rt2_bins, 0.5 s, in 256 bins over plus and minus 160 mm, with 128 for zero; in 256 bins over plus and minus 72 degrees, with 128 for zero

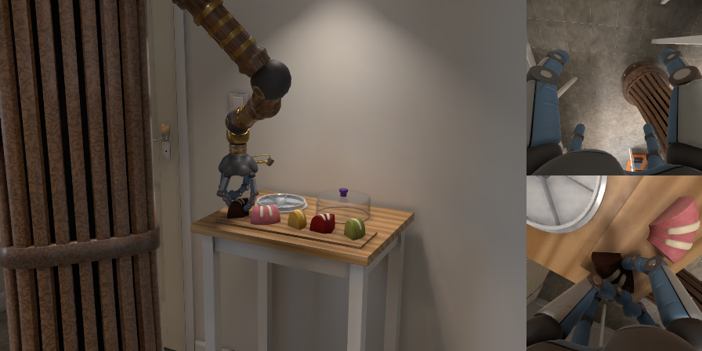R 320 -549 49, 1 0 -100, -56 83 0, 0, tips 0 27 140, 33 0 181, 0 34 125, -33 0 181. L 587 -20 269, 0 0 -100, 0 -100 0, 195, tips 0 110 179, 110 0 179, 0 -110 179, -110 0 179. Camera -1621 79 670, 91 -34 -25, -35 -94 0

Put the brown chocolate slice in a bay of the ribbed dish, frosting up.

0 128 128 128 128 128 128 255 128 128 128 123 128 128 128 128 128 133 128 127 128 128 128 128 128 128 0 128 128 128 128 128 128 128 128 128 128 128 128
